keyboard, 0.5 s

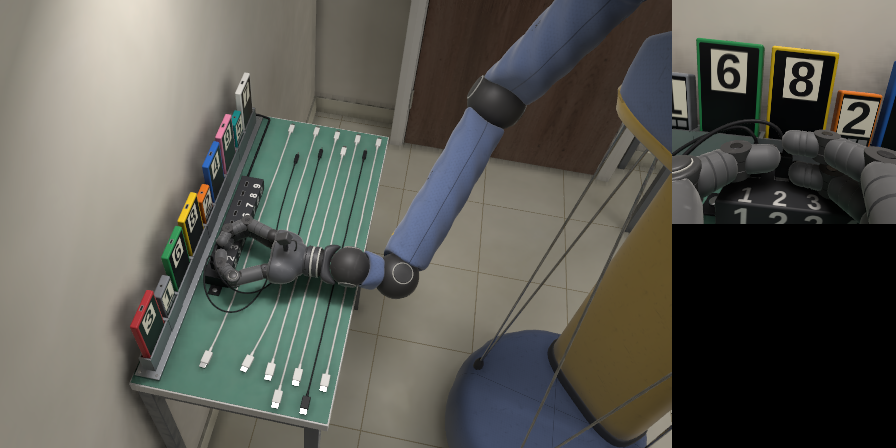R -190 1028 722, -98 4 17, 17 -4 98, 4, tips 0 -15 158, 15 8 159, -15 15 160. Base. Camera 1889, 3 79 61, 100 -4 0

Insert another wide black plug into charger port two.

> d1 f9 q2 l2 x4 thumb 0 1 0
